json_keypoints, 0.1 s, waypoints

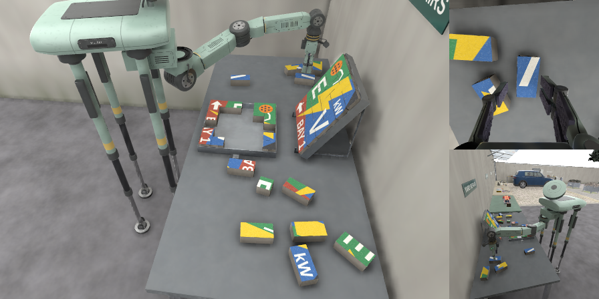R 880 157 92, -1 -1 -100, -32 -95 1, 61. Base. Camera 287 -1160 858, 8 70 -71, 99 -13 -2
{"arm": {"points": [880.4, 157.9, 211.6, 892.5, 195.5, 91.3, 866.6, 118.9, 91.9]}, "base": [0.0, 0.0, 0.000]}

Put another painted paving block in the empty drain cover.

{"arm": {"points": [881.7, 157.9, 210.7, 895.2, 196.3, 90.8, 868.5, 119.9, 90.6]}}
